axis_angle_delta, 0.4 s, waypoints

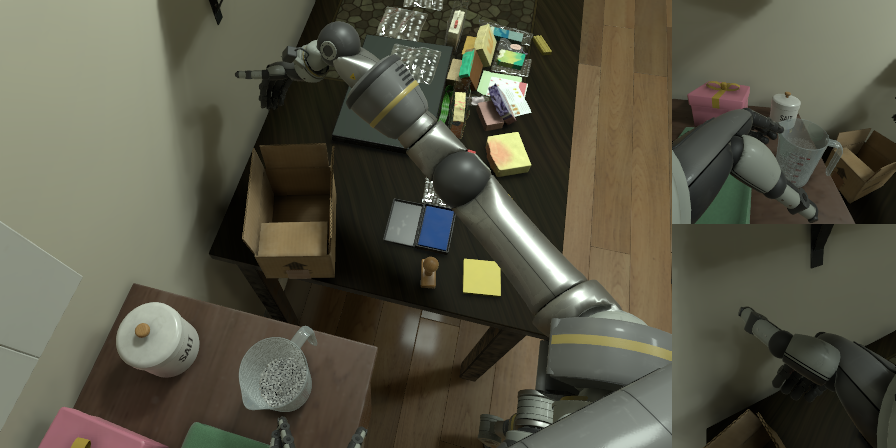R 865 -533 269, 38 61 -70, 73 -66 -19, 0, tips 87 46 60, 17 38 100, 4 39 99, -9 39 97, -22 42 88. L 586 1 342, 19 -77 -61, -98 -19 -7, 81, tips 13 10 103, 18 -89 104, 3 -90 105, -11 -90 102, -24 -88 86. Camera 511 27 999, 18 -42 -89, -96 -27 -7

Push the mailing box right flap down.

right position: -0.8 0.7 -6.4; rotation: 0.00 0.00 1.00 9.7; gripper: 0.0; thumb: 0.0 0.0 0.0; index: 0.0 0.1 0.0; ring: -0.1 0.0 0.0; little: 0.4 0.0 -0.1
left position: 0.0 0.0 0.0
